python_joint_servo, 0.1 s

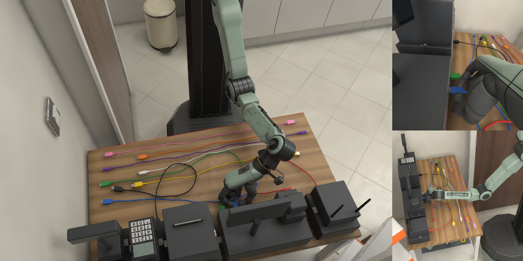R joints -12 34 77 -45 -97 111, 765 -21 21, 49 -8 -87, -19 -98 -1, 1, tips 20 43 127, 24 74 131, 8 54 76, -14 51 67. Torso joints 573. Base. Camera 1149 -178 1108, -55 4 -84, 9 100 -2
arm.servo_j([-0.206, 0.597, 1.347, -0.783, -1.696, 1.941])
arm.gripper.move(0.001)
arm.move_thumb(0.020, 0.043, 0.127)
arm.move_index(0.024, 0.074, 0.131)
arm.move_middle(0.008, 0.054, 0.076)
arm.move_ring(-0.014, 0.051, 0.067)
torso.move(0.573)
base.move(0.000, 0.000, 0.000)

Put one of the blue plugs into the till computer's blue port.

arm.servo_j([-0.203, 0.610, 1.320, -0.784, -1.693, 1.957])
arm.gripper.move(0.000)
arm.move_thumb(0.023, 0.052, 0.124)
arm.move_index(0.026, 0.064, 0.126)
